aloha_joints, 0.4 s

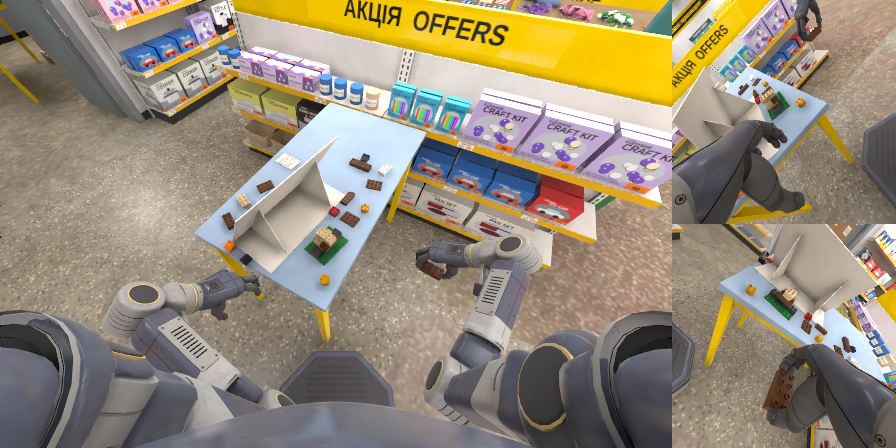R joints 28 7 7 92 36 -97 -85, 391 -282 845, 1 -1 -100, 57 82 0, 57, tips 14 11 124, 24 83 125, 7 84 125, -10 43 56, -22 42 51. L joints 74 -19 -24 122 31 -106 -87, 280 243 893, 0 0 -100, -71 70 0, 75, tips 15 -1 124, 24 -92 125, 7 -92 125, -10 -40 66, -21 -39 59. Torso joints 664. Base. Head 0 56. Camera 102 3 1513, 56 0 -83, 0 -100 0
[1.294, -0.328, -0.421, 2.127, 0.534, -1.856, -1.523, 0.78, 0.015, -0.001, 0.124, 0.024, -0.092, 0.125, 0.007, -0.092, 0.125, -0.010, -0.040, 0.066, -0.021, -0.039, 0.059, 0.494, 0.125, 0.113, 1.606, 0.637, -1.691, -1.478, 0.60, 0.014, 0.011, 0.124, 0.024, 0.083, 0.125, 0.007, 0.084, 0.125, -0.010, 0.043, 0.056, -0.022, 0.042, 0.051, 0.664, 0.000, 0.000, 0.000, 0.001, 0.977]

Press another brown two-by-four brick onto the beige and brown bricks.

[1.287, -0.389, -0.395, 2.184, 0.519, -1.857, -1.559, 0.78, 0.015, -0.001, 0.124, 0.024, -0.092, 0.125, 0.007, -0.092, 0.125, -0.010, -0.040, 0.065, -0.021, -0.039, 0.059, 0.522, 0.112, 0.135, 1.619, 0.653, -1.717, -1.518, 0.44, 0.017, 0.049, 0.115, 0.022, 0.063, 0.122, 0.005, 0.065, 0.120, -0.010, 0.044, 0.055, -0.021, 0.042, 0.051, 0.664, 0.007, 0.066, -0.158, 0.001, 0.976]
